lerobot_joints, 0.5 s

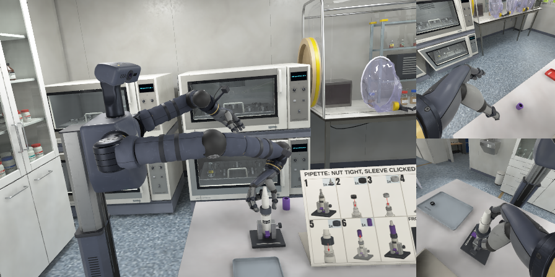R joints 94 9 -123 44 -68 116 35, 568 -240 1031, 3 -47 -88, -100 -6 0, 48, tips 15 15 124, 24 78 125, 6 78 125, -10 40 66, -21 39 59. L joints 106 23 -84 110 62 -115 153, 544 72 1244, 49 -23 -84, -42 -91 0, 96, tips 15 12 123, 21 -106 124, 4 -106 125, -13 -107 122, -28 -104 102. Torso joints 776. Base. Camera 326 -1211 1554, 6 97 -25, 99 -9 -8
{"right_j1.pos": 93.8, "right_j2.pos": 8.7, "right_j3.pos": -123.1, "right_j4.pos": 43.6, "right_j5.pos": -67.6, "right_j6.pos": 116.2, "right_j7.pos": 35.0, "right_grip.pos": 50, "right_thumb_x.pos": 14.9, "right_thumb_y.pos": 14.9, "right_thumb_z.pos": 124.3, "right_index_x.pos": 24.0, "right_index_y.pos": 77.8, "right_index_z.pos": 125.2, "right_middle_x.pos": 6.4, "right_middle_y.pos": 78.0, "right_middle_z.pos": 125.1, "right_ring_x.pos": -9.6, "right_ring_y.pos": 40.5, "right_ring_z.pos": 66.1, "right_little_x.pos": -21.0, "right_little_y.pos": 39.5, "right_little_z.pos": 59.5, "left_j1.pos": 105.6, "left_j2.pos": 22.6, "left_j3.pos": -84.3, "left_j4.pos": 110.4, "left_j5.pos": 61.7, "left_j6.pos": -115.2, "left_j7.pos": 152.9, "left_grip.pos": 100, "left_thumb_x.pos": 15.0, "left_thumb_y.pos": 12.0, "left_thumb_z.pos": 123.1, "left_index_x.pos": 21.1, "left_index_y.pos": -105.7, "left_index_z.pos": 124.2, "left_middle_x.pos": 4.0, "left_middle_y.pos": -106.2, "left_middle_z.pos": 125.3, "left_ring_x.pos": -12.5, "left_ring_y.pos": -106.9, "left_ring_z.pos": 121.6, "left_little_x.pos": -28.1, "left_little_y.pos": -104.4, "left_little_z.pos": 102.2, "t1.pos": 775.9, "forward.pos": 0.0, "left.pos": 0.0, "turn_left.pos": 0.0}

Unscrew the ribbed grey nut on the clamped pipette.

{"right_j1.pos": 93.8, "right_j2.pos": 8.8, "right_j3.pos": -123.1, "right_j4.pos": 43.8, "right_j5.pos": -67.8, "right_j6.pos": 116.0, "right_j7.pos": 34.9, "right_grip.pos": 36, "right_thumb_x.pos": 15.0, "right_thumb_y.pos": 21.8, "right_thumb_z.pos": 124.3, "right_index_x.pos": 24.0, "right_index_y.pos": 70.1, "right_index_z.pos": 125.2, "right_middle_x.pos": 6.4, "right_middle_y.pos": 70.6, "right_middle_z.pos": 125.1, "right_ring_x.pos": -9.6, "right_ring_y.pos": 40.5, "right_ring_z.pos": 66.1, "right_little_x.pos": -20.8, "right_little_y.pos": 39.5, "right_little_z.pos": 59.5, "left_j1.pos": 105.6, "left_j2.pos": 22.5, "left_j3.pos": -84.2, "left_j4.pos": 110.4, "left_j5.pos": 61.7, "left_j6.pos": -115.2, "left_j7.pos": 152.9, "left_grip.pos": 100, "left_thumb_x.pos": 15.0, "left_thumb_y.pos": 11.9, "left_thumb_z.pos": 123.1, "left_index_x.pos": 21.1, "left_index_y.pos": -105.6, "left_index_z.pos": 124.2, "left_middle_x.pos": 4.0, "left_middle_y.pos": -106.2, "left_middle_z.pos": 125.3, "left_ring_x.pos": -12.6, "left_ring_y.pos": -106.9, "left_ring_z.pos": 121.5, "left_little_x.pos": -28.2, "left_little_y.pos": -104.4, "left_little_z.pos": 102.2, "t1.pos": 775.9, "forward.pos": 0.1, "left.pos": 0.0, "turn_left.pos": 0.0}
